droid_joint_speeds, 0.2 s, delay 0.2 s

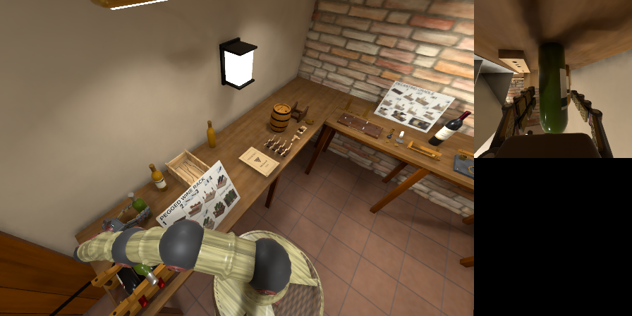R joints -32 71 41 22 -66 93 -43, 714 135 927, 22 -94 -25, 97 22 0, 80. Torso joints 375. Base. Camera 32 138 1863, 42 -50 -76, -76 -65 1

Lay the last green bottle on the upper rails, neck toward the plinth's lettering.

[0.00, 0.01, -0.02, 0.00, 0.00, 0.01, -0.02, 0.79, 0.000, 0.000, 0.000, 0.00]
